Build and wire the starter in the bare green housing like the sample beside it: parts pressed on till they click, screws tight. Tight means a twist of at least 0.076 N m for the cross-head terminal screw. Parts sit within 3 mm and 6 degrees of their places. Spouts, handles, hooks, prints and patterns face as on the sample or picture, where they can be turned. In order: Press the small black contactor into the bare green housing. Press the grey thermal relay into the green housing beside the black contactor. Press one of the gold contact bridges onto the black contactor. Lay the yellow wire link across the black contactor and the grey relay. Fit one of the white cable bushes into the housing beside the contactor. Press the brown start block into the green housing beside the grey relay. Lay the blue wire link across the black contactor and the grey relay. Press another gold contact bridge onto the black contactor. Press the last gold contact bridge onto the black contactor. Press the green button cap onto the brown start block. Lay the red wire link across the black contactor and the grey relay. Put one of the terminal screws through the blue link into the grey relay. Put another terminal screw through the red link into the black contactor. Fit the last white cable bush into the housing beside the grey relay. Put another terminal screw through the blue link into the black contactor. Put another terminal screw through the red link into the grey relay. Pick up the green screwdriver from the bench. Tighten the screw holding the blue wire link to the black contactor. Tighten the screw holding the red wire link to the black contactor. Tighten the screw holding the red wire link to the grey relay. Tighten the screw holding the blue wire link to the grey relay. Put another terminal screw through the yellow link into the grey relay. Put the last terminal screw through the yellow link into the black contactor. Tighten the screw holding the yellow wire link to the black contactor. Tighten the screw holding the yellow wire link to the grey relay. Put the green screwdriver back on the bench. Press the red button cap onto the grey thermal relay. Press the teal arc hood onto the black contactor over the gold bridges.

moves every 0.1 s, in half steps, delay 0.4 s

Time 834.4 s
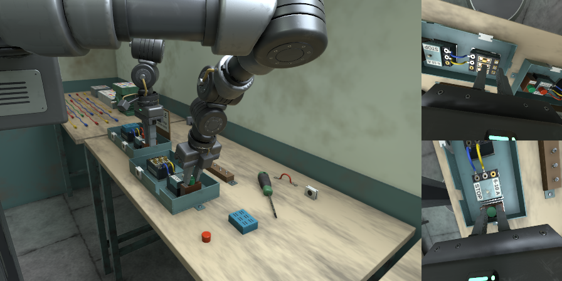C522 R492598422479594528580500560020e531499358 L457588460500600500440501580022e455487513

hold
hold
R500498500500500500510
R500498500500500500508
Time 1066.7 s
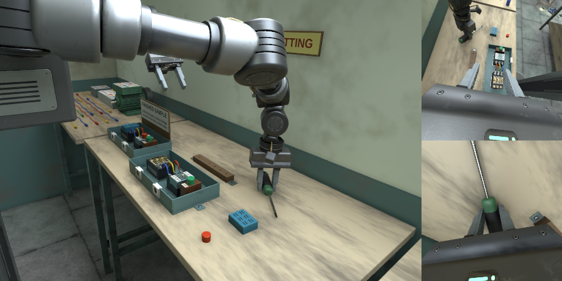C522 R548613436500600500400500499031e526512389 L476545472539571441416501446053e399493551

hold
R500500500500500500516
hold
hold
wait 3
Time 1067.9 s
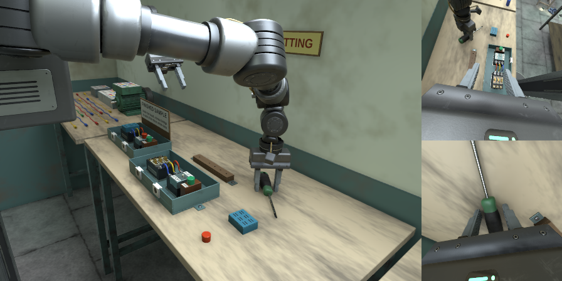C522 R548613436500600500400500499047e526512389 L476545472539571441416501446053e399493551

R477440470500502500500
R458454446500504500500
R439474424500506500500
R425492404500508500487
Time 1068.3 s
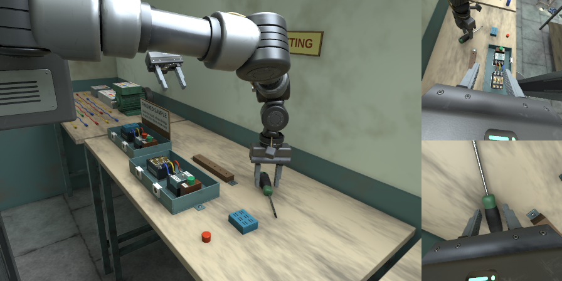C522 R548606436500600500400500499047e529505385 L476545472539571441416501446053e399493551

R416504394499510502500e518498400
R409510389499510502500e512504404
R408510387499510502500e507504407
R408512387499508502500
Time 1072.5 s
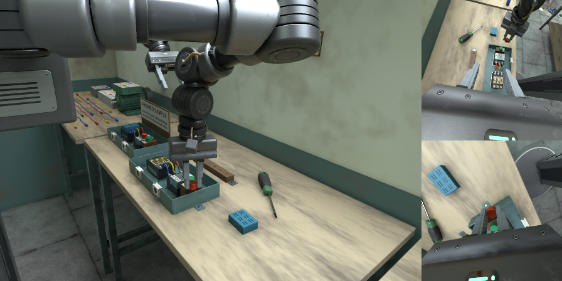C522 R492592414500600499407499464020e532497377 L476544473539571441416501446053e399493551

R492522522
R498520506502496501500
R501512498
hold
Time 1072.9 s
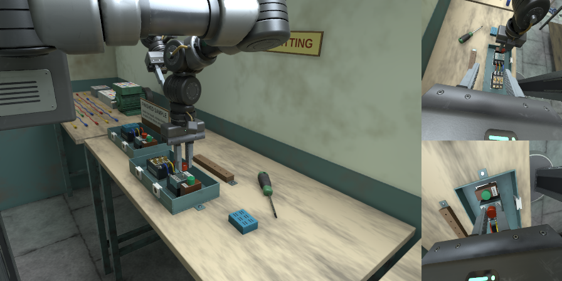C522 R486592430500600499419499442020e526497393 L476545472539571441416501446053e399493551

hold
R500500500
hold
R500504500
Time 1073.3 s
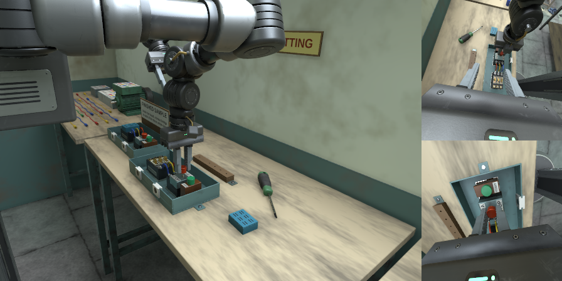C522 R486595430500600499420500440020e525499394 L476544472539571441416501446053e399493551

R500508500
R500514500
R502520501
R502524501
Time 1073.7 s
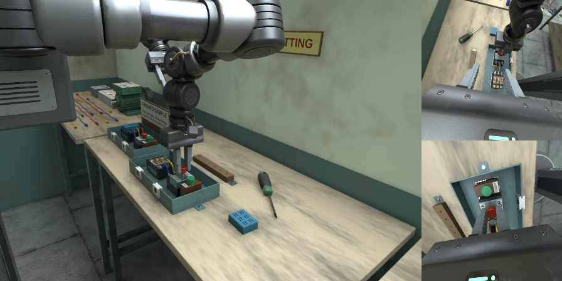C522 R486595430500600499420500440020e525500394 L476545472539571441416501446053e399493551

R500524500
R498522499
R500524500
R500526500
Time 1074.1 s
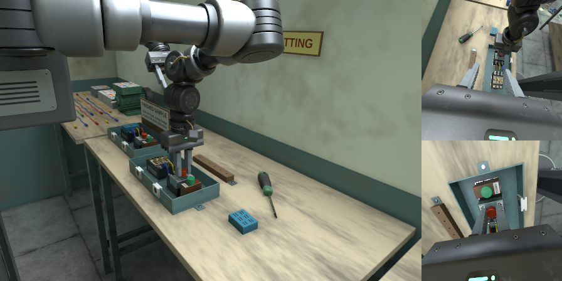C522 R486599431500600499420500440020e525503394 L476545472539571441416501446053e399493551

hold
R500524500
R500518500
R500510500
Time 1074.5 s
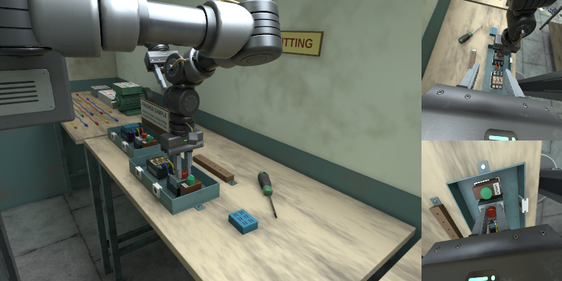C522 R486599430501600500420500440020e525503394 L475544472539571441416501446053e399493551

R500504500
R500500500
hold
hold
R500500500500500500510
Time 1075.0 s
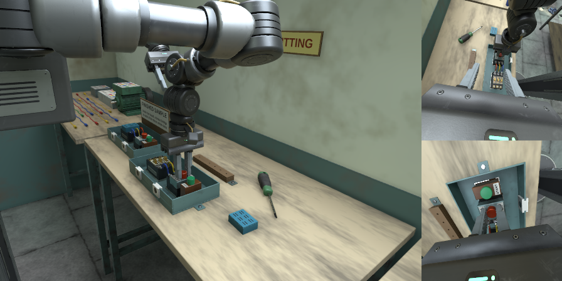C522 R486599430500600499420500440020e525503394 L476545472539571441416501446053e399493551

R500500500500500500508
hold
hold
L499500502501500503500
R500492500 L504502512507500505500
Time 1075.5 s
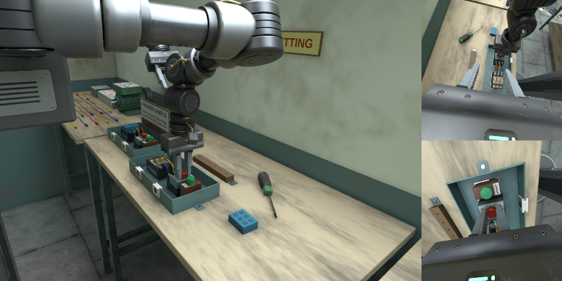C522 R486599431500600499420500440025e525503394 L476544472539571441416501446053e399493551

R500482500 L512504530514500509500
R506470496500494500500 L525506558527500519500
R513464488500486500500 L536506588541500526500
R531466475500470500500 L545508613553500535500e586408447
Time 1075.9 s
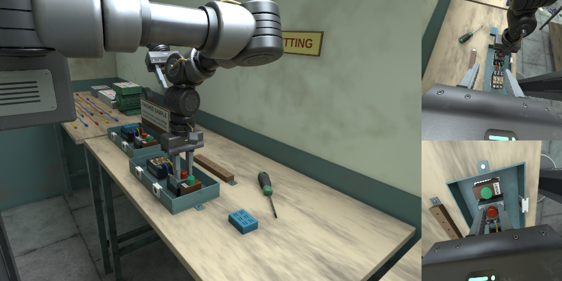C522 R486599431500600499420500440028e525503394 L476544473538571441416500446053e400492551

R548476458500450500540 L550508630560500539500e605402424
R569496440500428500540 L548504624559500537500e607404407
R585514427499412502540e534488397 L541500607552500532500e598410398
R595524418499400502537e530496385 L529498581540500524500e574430410
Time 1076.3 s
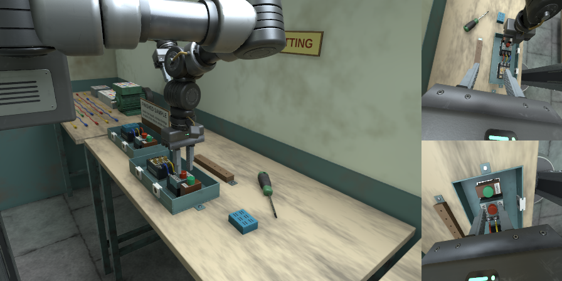C522 R488593429501600499424500435028e527497390 L481546486527586457416500446053e411480545

R595526416500396500500e524500383 L520496556529500515500e550458435
R593530417500398500500e516506389 L508498531e524484469
R585532425500404500500e508506403 L502498511506500502500e508496490
R572532439500420500500e504506425
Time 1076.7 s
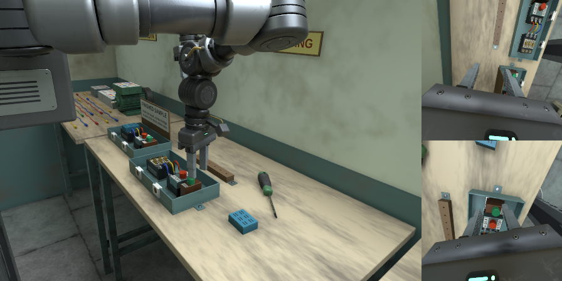C522 R502593417500600499465499406059e533494372 L490547509505599491416499446053e429463527

R554528452500438500500
R535522470500462500500
R519516484500480500500e499516480 Le500500500
R506508496500492500500
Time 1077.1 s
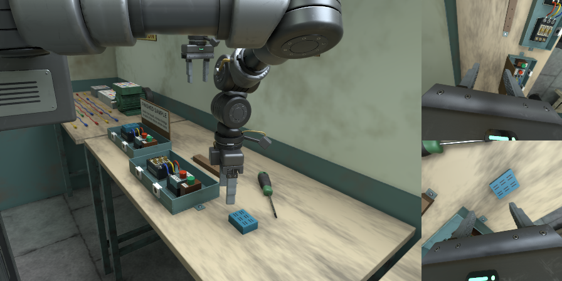C522 R520599401500600500531500405075e535496352 L492546514500600500416500446053e432461523

hold
hold
hold
hold
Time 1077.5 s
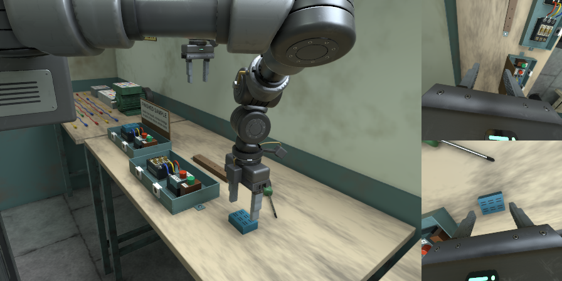C522 R526603396500600500552500415075e535498347 L492546514500600500416500446053e433461523

R500512500
R500524500
R500536500
R500538500
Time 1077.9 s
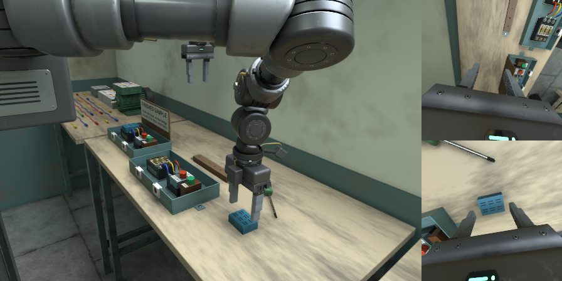C522 R526603396500600500553500415075e535498348 L492546514500600500416500446053e433461523

R500534500
R500522500501500498500
hold
hold
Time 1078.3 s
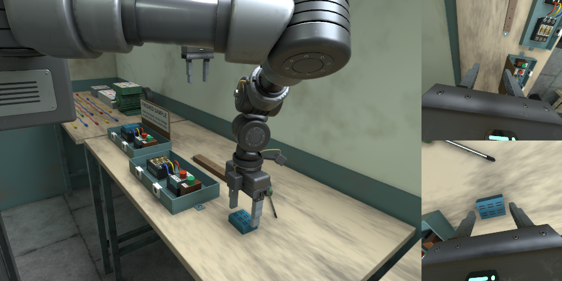C522 R526609396500600500553500415075e535502349 L492546514500600500416500446053e433461523

hold
R500500500500500500460
R500500500500500500460
R500500500500500500460
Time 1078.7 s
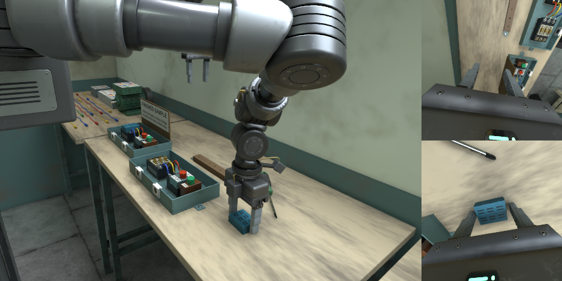C522 R526612396500600500553500415075e535505349 L492546514500600500416500446053e433461523

R500500500500500500460
R500500500500500500490
R500500500500500500490
R500500500500500500490
hold
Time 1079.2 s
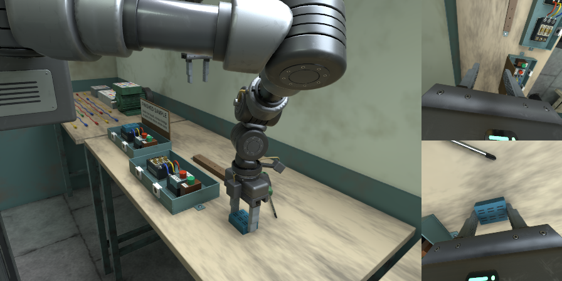C522 R526612396500600500553500415059e535505349 L492546514500600500416500446053e433461523

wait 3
R500490500
R500478500
R499460502
R497444501
R496428505500502500500
R490420509500506500500
R475430523500518500500e499448521
